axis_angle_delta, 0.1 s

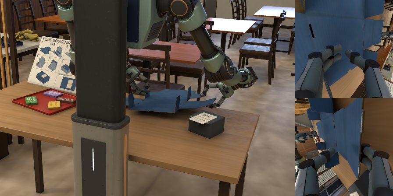R 488 -259 87, -4 79 -62, -5 -62 -79, 40, tips 0 -29 145, 12 28 147, -12 28 147. L 479 58 87, 7 -71 -70, -6 -70 71, 6, tips 0 12 146, 12 -12 147, -12 -12 147. Base. Camera -1281 -653 715, 88 35 -33, 38 -92 3

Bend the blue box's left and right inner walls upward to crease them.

right position: 0.0 0.0 0.0; thumb: 0.0 0.0 0.0; index: 0.0 0.0 0.0; middle: 0.0 0.0 0.0
left position: 0.0 -2.8 -1.4; rotation: 1.00 -0.06 0.04 0.9; gripper: 0.0; thumb: 0.0 -0.5 0.0; index: 0.0 0.5 0.0; middle: 0.0 0.5 0.0
base: 0.0 0.0 0.0
